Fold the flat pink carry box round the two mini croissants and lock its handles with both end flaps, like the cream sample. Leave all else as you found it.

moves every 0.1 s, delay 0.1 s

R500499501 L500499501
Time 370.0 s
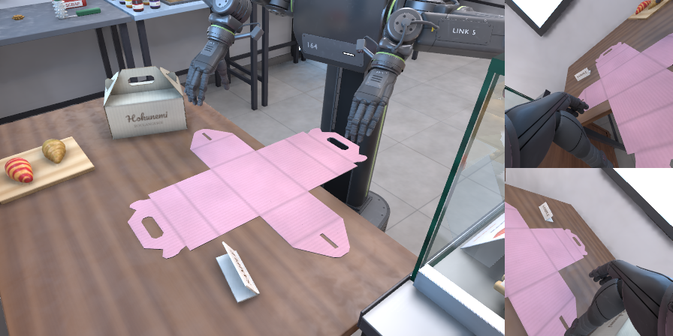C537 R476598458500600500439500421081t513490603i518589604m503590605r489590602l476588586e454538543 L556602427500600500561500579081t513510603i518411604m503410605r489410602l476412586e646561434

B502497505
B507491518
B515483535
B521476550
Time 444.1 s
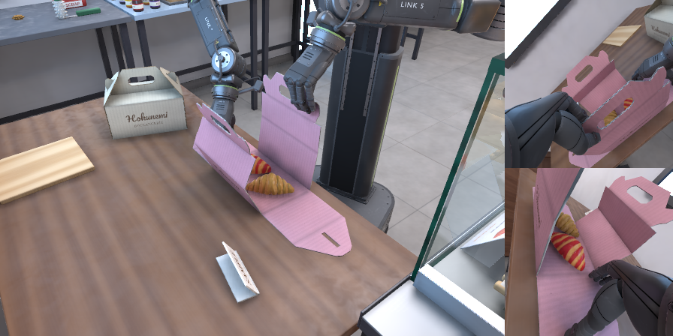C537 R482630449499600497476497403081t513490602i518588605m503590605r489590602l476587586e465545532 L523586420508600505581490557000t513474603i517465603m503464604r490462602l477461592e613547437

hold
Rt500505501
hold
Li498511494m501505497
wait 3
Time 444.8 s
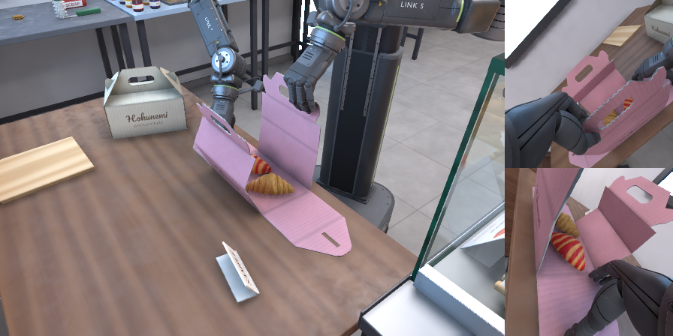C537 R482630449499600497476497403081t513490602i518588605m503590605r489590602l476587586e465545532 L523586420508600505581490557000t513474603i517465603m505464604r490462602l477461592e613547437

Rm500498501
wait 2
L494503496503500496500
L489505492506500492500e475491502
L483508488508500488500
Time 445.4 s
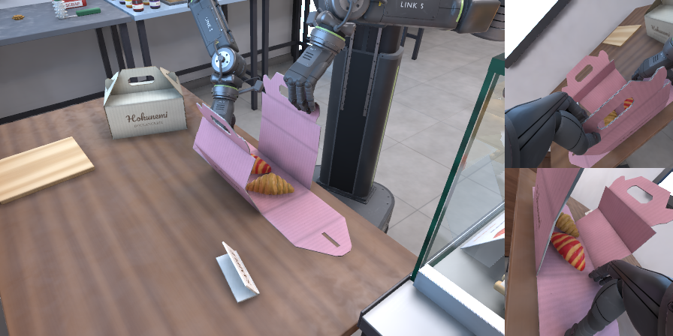C537 R482630449499600497476497403081t513490602i518588605m503590605r489590602l476587586e465545532 L523586420509599506581489557000t513474603i517465603m505464604r490462602l477461592e612546437

Rm501497501 L481509486508500488500
L480511486504500494500
L481512487499500501500
L483512488494500508500
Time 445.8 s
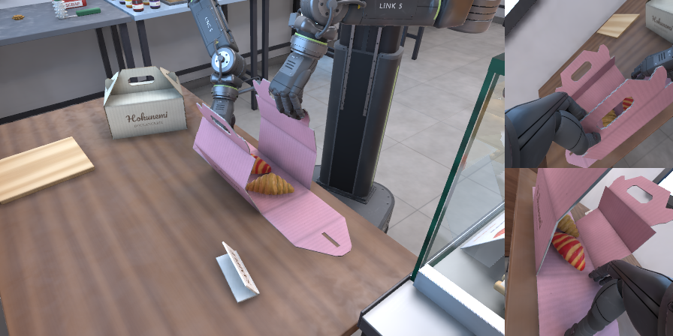C537 R482630449499600497476497403081t513490602i518588605m504590605r489590602l476587586e465545531 L517588416521597515579474556000t514474603i517465603m505465603r490462602l477461592e599544439

L486512490492500511500
L489513492491500513500t503482494l500501499
Rm500497502 L491514493490500513500
L493518494490500514500
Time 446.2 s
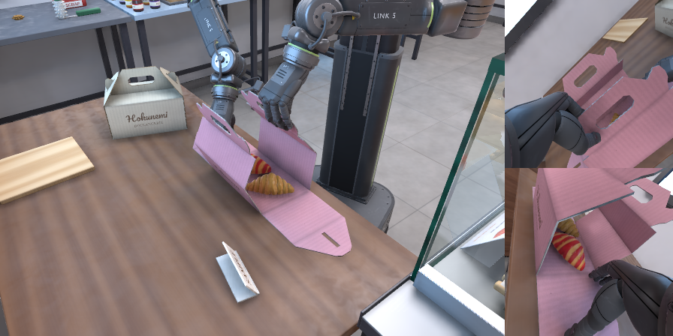C537 R482630449499600497476497403081t513490602i518588605m504590605r489590602l476587586e465545532 L511591412511599508581486557000t514474603i518465603m505464604r490462602l477460592e598547440

L492522495491500513500
L490530493494500510500e504518502
L486536490i498512493m499505497l502501500e489517505
L480537486500500499500
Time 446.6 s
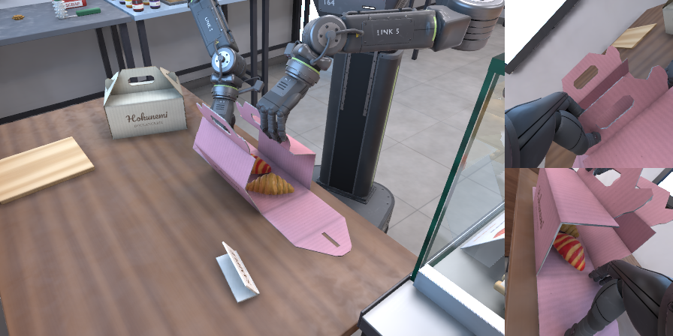C537 R482630449499600497476497403081t513490602i518588605m503590605r489590602l476587586e465545532 L508598410497600498582504557000t514474603i518465603m505464604r490462602l477460592e602552439

L476535483503500495500
Rm500496501 L478527484504499493500
L484519489503499495500
R500508501
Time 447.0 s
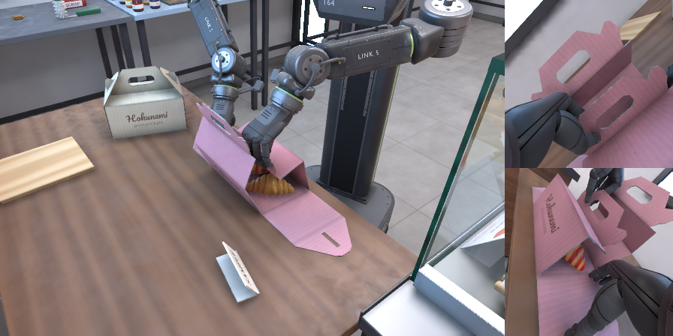C537 R482630449499600497476496403081t513490602i518588605m503590605r489590602l476587586e465545532 L501609405501600501582499557000t514474603i517464603m503464604r490462602l478460592e589556444

L500501500
L510488507497500504500
L520476513494500509500
Rt499505501 L527468518491500513500i498513493l500501499
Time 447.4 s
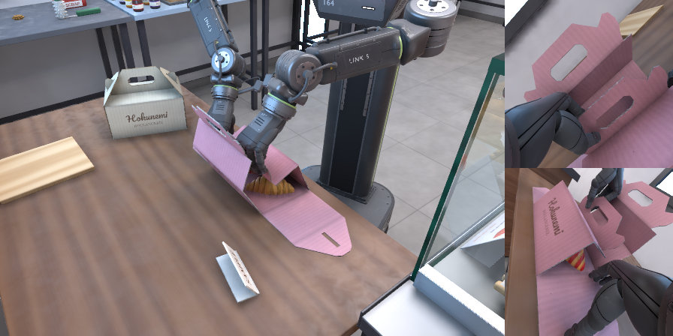C537 R482630449499600497476497403081t513489602i518588605m503590605r489590602l476587586e465545532 L501609405501600500582499558000t514474603i517464603m503464604r490462602l478460592e592556443

L529465519490500514500
L524467517491500514500
L518472513492500512500l499499500e537495494
L510482508495500508500
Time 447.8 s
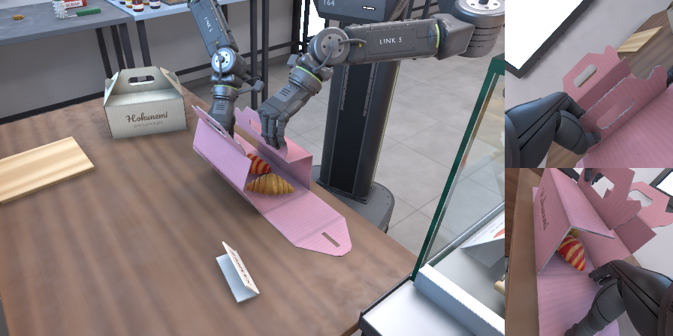C537 R482630449499600497476497403081t513490602i518588605m503590605r489590602l476587586e465545532 L509597411485598489580519557000t514474603i517465603m503464604r490462602l478461591e611554438

hold
R500509501 L501498501
hold
hold
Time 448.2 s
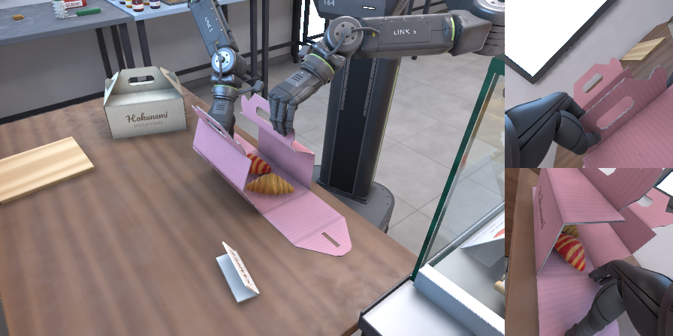C537 R482630449499600497476497403081t513489602i518588605m503590605r489590602l476587586e465545532 L511594412480597486579525556000t514474603i517465603m503464604r490462602l477460591e613553438

R500508501
hold
Rt500505501 L499502499
Rm501496501
Rm501496502 L499502499
L499502499
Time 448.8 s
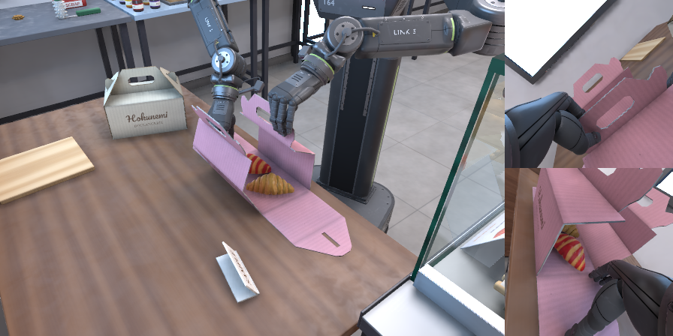C537 R482630449499600497476497403081t512489602i518588605m503590605r489590602l476587586e465545532 L511594412480597486579525556000t514474603i517465603m503464604r490462602l477460591e613553438

hold
Lm501506496
hold
Rm501497501
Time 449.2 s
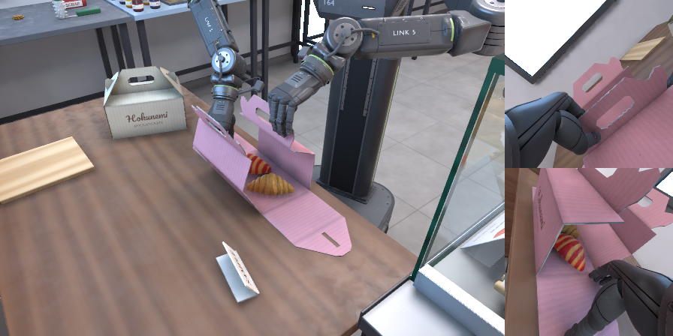C537 R482630449499600496476496403081t513489602i518588605m503589605r489590602l476587586e465545532 L511594412480597486579525556000t514474603i517465603m503464604r490462602l477460591e613553438

Rt500505501
hold
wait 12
Lt502484495i498511494m500507496
Lt502486496i499506497m500506496
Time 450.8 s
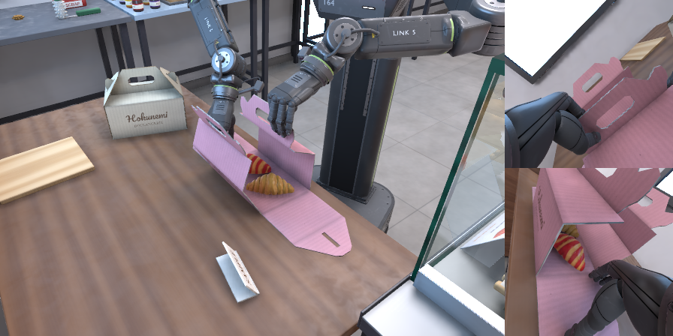C537 R482630449499600497476497403081t513489602i518588605m503590605r489590602l476587586e465545532 L511594412480597486579525556000t514474603i517465603m505464604r490462602l477460591e613553438

Lt500500502i502484505m499493502r499494502l499499500
Lt498527502i503459504m498466504r496472504l496490502
Lt500549492i504436492m498440496r495448497l491465500
Lt500551486i501440483m500434486r497439486l495446487
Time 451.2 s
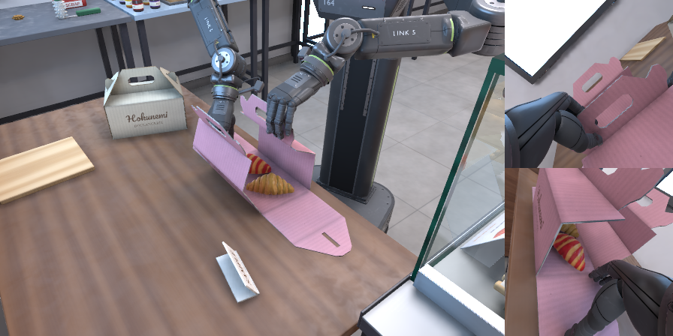C537 R482630449499600497476497403081t513489602i518588605m503590605r489590602l476587586e465545532 L511594412480597486579525556030t513486607i520441609m502446608r487447606l474454593e613554438

Lt499533486i498461481m501457484r500453482l501447477
Lt499516489i497484489r504475486
Li498495495m501494494r505491493l503488489
Rm501498501 Lm501497497r503496497l502496495
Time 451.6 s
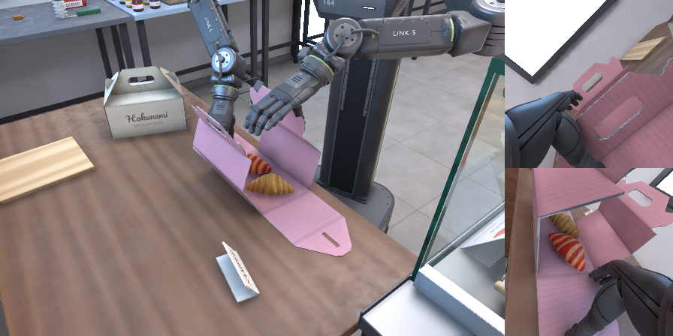C537 R482630449499600497476497403081t513489602i518588605m503590605r489590602l476587586e465545532 L511594412480597486579525556081t513529592i519391591m503392593r487391590l473397573e613554438

Lt500502498l501498497
hold
hold
Rm501498502
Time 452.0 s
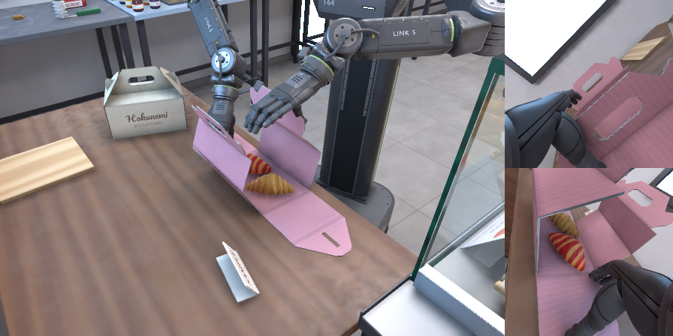C537 R482630449499600497476497403081t513489602i518588605m503590605r489590602l476587586e465545532 L511594412480597486579525556081t512531589i518390589m504390591r489389588l474395570e613554438

hold
hold
hold
hold
Rm501498501
hold
hold
hold
hold
Rt501505501
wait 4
Rm501498500
Rt500505501
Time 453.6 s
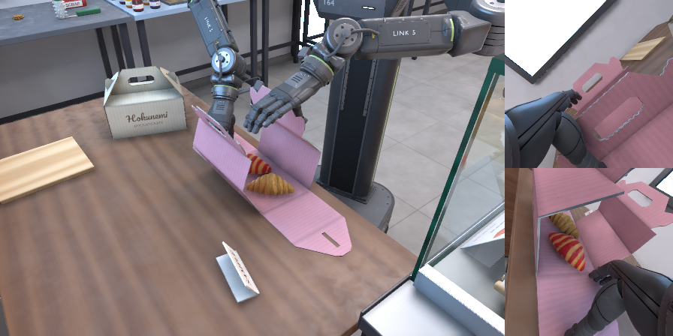C537 R482630449499600497476496403081t513490602i518588605m504590605r489590602l476587586e465545532 L511594412480597486579525556081t512531589i518390589m504390591r489389588l474395569e613554438

hold
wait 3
Rm500498502
hold
hold
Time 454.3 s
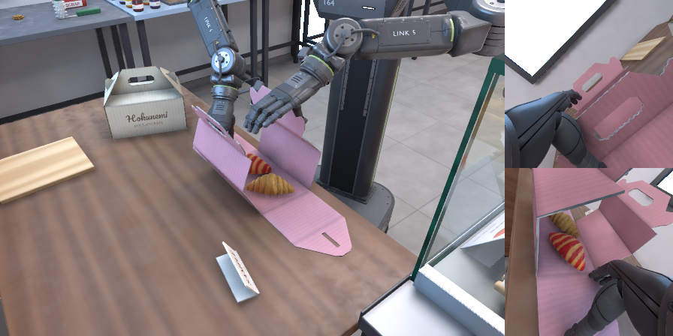C537 R482630449499600497476497403081t513490602i518588605m503590604r489590602l476587586e465544531 L511594412480597486579525556081t513531589i518390589m504390591r489389588l474395569e613554438

hold
hold
L495496496497500505500
L489492492493500510500
L482488488490501514500
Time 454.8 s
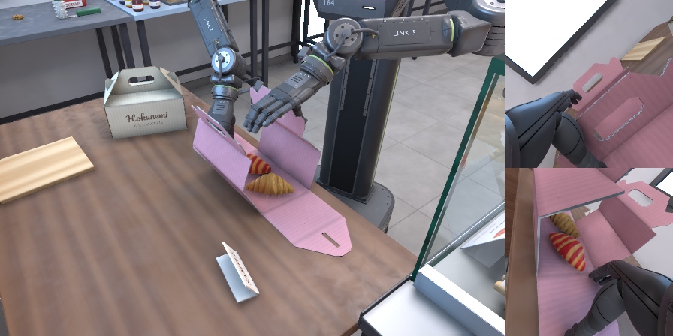C537 R482630449499600497476497403081t513490602i518588605m503590605r489590602l476587586e465545532 L510594411478596485579527556081t513531589i518390589m504390591r489389588l474395569e613554438

L477488484489501516500
L470491479491500513500
L466497477494500508500
L470504480499500501500
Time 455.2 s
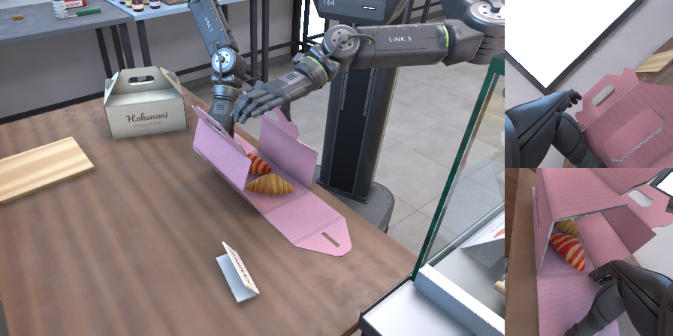C537 R482630449499600497476497403081t512490602i518588605m503590605r489590602l476587586e465545532 L501589405461588473572547551081t513531589i518390589m504390591r489389588l474395569e607559440

L478508486504500495500
Rt501505501m501497501 L491510494508500489500
L502508501509499486500e486479500
L513504508510500485500e496478497
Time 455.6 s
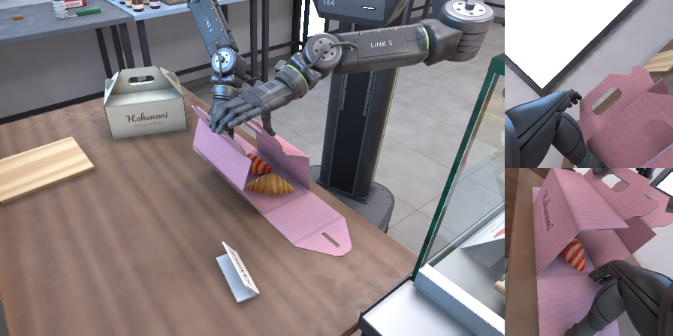C537 R482630449499600497476497403081t513490602i518588605m503590605r489590602l476587586e465545532 L494592400466591477575542552081t513531589i518390589m504390591r489389588l474395569e599556441

Rm501497502 L521499514511500484500
L526495518512500484500
L528494519512500484500i499500501
L525493518510500485500
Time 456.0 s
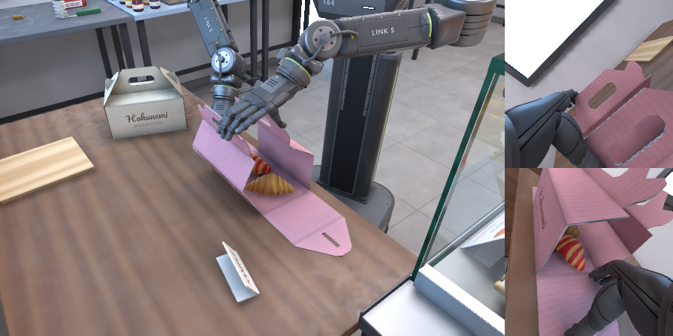C537 R482630449499600497476497403081t513490602i518588605m504590605r489590602l476587586e465545532 L501592405483598488580521556081t513531589i518390589m504390591r489389588l474395569e600549439

L522494515509500487500
L514496510506500491500
L507498505
hold
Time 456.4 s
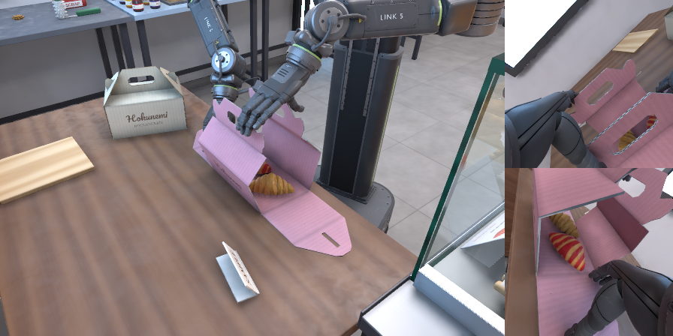C537 R482630449499600497476496403081t513490602i518588605m504590606r489590602l476587586e465545532 L509590411498600499582502558081t513531589i517389590m504390591r489389588l474395569e603545438

Rt500505501
hold
Rm500497501
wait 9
Rm501497501
hold
Lt498499501i502502503m500502504r499502503l497501502
Lt491492506i502503503m500503504r499503504l497503504
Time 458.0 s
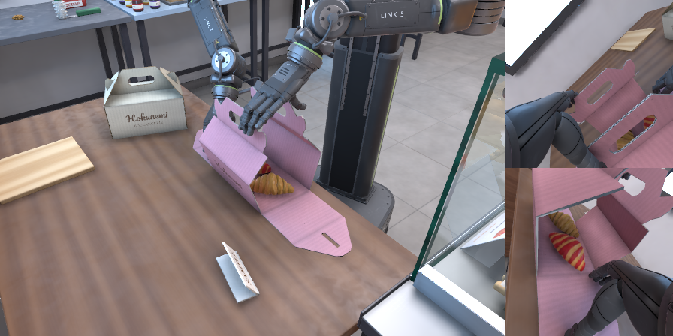C537 R482630449499600497476497403081t513490602i518588605m503590605r489590602l476587586e465545532 L510590411500600500582500558081t513531589i517389590m504390591r489389588l474395569e603545438

Lt492485510i502506504m499506504r499509505l498502503
Lt494487509i501509506m499509504r499509505l499503504
Lt497485508i502509505m498507504r497509505l498507507
Lt499475509i502509505m499506504r497510504l496507507
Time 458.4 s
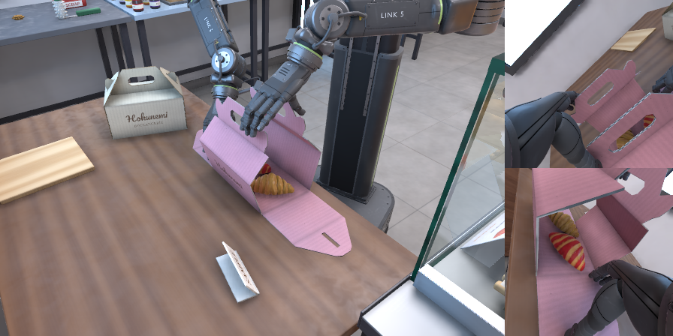C537 R482630449499600497476497403081t513490602i518588605m503590605r489590602l476587586e465545532 L510590411500600500582500558081t505520597i519395594m503395595r488396593l471397573e603545438

Lt500475506i501509504m499506503r498510504l496508507
Lt501474504i500508503m500507503r500510503l497508506
Lt502481502i499508503m500507503r501510503l497508506
Lt500494501i499507503m500507503r501510502l499508505
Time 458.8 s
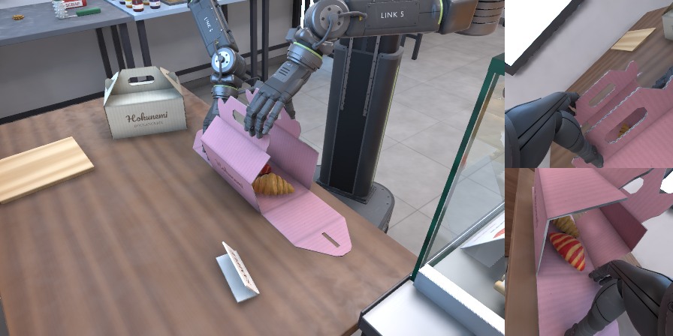C537 R482630449499600497476497403081t513490602i518588605m503590605r489590602l476587586e465545532 L510590411500600500582500558077t504494606i521406600m502403600r485408598l467406582e603545438

Lt497506499i499506503m500507503r501509502l501508505
Lt493507497i500507502m500507502r501508502l502508504
Lt498502499i500508502m500507502r501507502l503508504
Lt504492500i500508502m500507502r500507502l503508503
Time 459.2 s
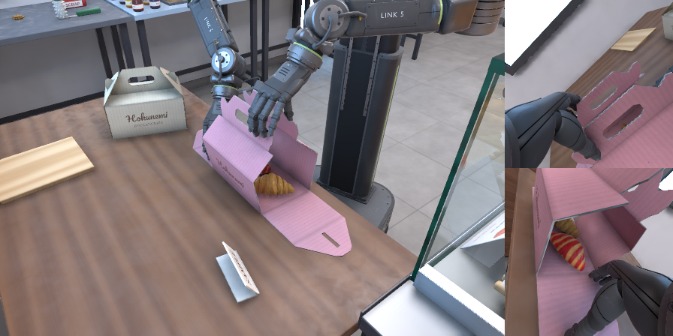C537 R482630449499600497476497403081t513490602i518588605m503590605r489590602l476587586e465545532 L510590411500600500582500558066t501491606i520414603m502412603r487419601l467416588e603545438

Lt507486501i499507502m500507502r500507501l503508503
Lt507485500i499507501m501507501r501507501l503508502
Lt508484499i499507501m501508501r501508501l503508502
L500500500t509488499i499507501m501508501r501507501l503508501
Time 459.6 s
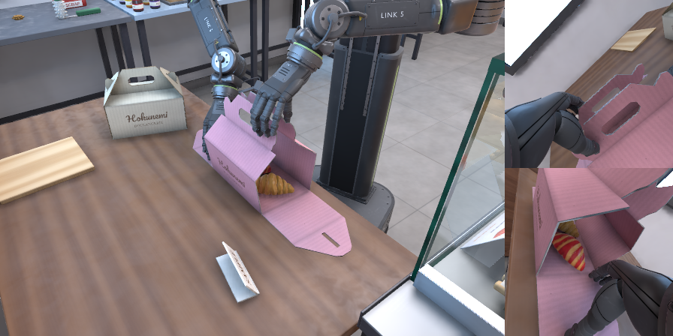C537 R482630449499600497476497403081t513490602i518588605m503590605r489590602l476587586e465545532 L510590411500600500582500558044t506479606i519425605m502421605r487428603l471428592e603545438

Lt508493499i500507501m500507501r501507500l503508501
Lt505499499i500507500m500507500r501508500l503508501
Lt502506500i500508500m500507500r501508500l502508500
Rm500496502 Lt498506500i499507500m500507500r501507500l502506500
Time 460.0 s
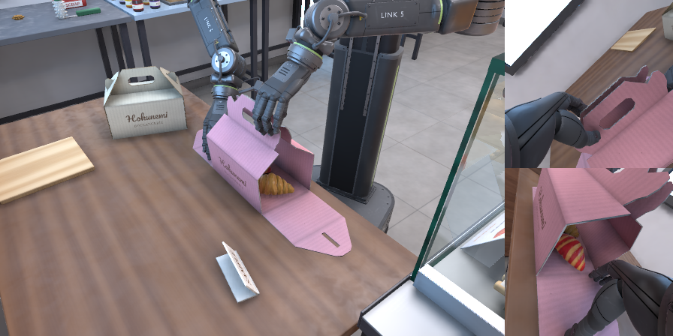C537 R482630449499600497476497403081t513490602i518588605m503590605r489590602l476587586e465545532 L510590411500600500582500558027t515471605i519433606m503431606r488437603l475437593e603544438

Lt495502499i499506500m500507500r501507499
Lt494498499i499506500m500507500r501508499l501503499
Li500507499m500507499r500507499
Lt498496500i500507499m500507499r500506499l500502499
